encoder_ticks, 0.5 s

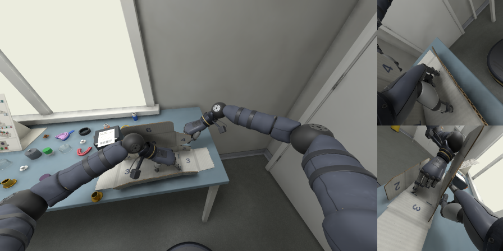R joints 80 34 -89 78 125 -58 -66, 555 -56 69, -2 18 -98, -8 98 18, 0, tips 30 83 85, 26 147 93, 5 41 64, -10 37 59, -21 38 55. L joints 51 38 -63 109 76 -66 -34, 456 53 16, 12 1 -99, 2 100 1, 60, tips 17 4 125, 16 -98 126, 6 -43 74, -10 -41 66, -22 -40 59. Torso joints 629. Base. Camera 131 -9 550, 76 -8 -65, -10 -99 0
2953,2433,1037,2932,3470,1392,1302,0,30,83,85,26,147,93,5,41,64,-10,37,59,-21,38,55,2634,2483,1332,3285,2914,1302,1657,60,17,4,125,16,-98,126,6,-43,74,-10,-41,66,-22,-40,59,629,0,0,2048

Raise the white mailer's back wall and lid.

2950,2452,1035,2955,3463,1405,1313,0,30,82,85,35,138,102,5,41,64,-10,38,59,-21,38,56,2627,2475,1323,3253,2938,1300,1591,41,11,-9,127,18,-85,128,6,-43,74,-10,-41,66,-21,-40,59,628,0,0,2048
